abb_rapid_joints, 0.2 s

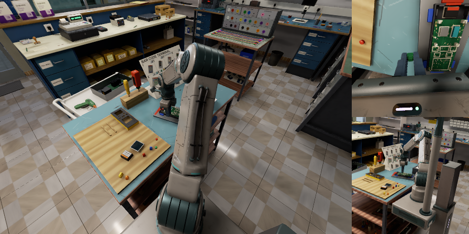R joints 61 37 31 100 -25 50 -45, 471 -319 99, -1 0 -100, 45 -89 0, 12. Torso joints 549. Base. Camera -18 93 703, 51 -49 -70, -69 -72 0
MoveAbsJ [60.6,37.3,31.4,99.8,-24.6,50.2,-45.1], vmax, fine, tool0;
g_MoveTo 12.5;
Set_torso [549.1];
Set_base [0.0,0.0,0.0];

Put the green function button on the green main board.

MoveAbsJ [60.5,41.9,29.5,91.6,-24.7,52.9,-46.2], vmax, fine, tool0;
g_MoveTo 9.6;
Set_base [0.1,0.0,0.0];
